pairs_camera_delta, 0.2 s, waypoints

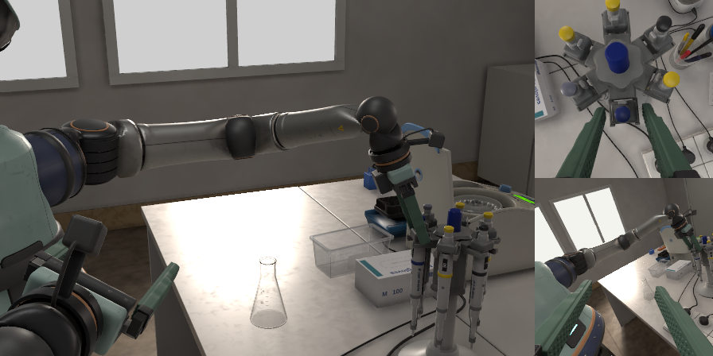R -140 77 625, 15 -24 96, 89 45 -2, 80. L 270 94 1107, 38 87 32, 9 31 -95, 46. Camera 733, -1 -95 -31

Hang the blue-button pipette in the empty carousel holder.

R: position x=+0 y=+0 z=+0 | L: position x=-1 y=-2 z=+0 grip=+4
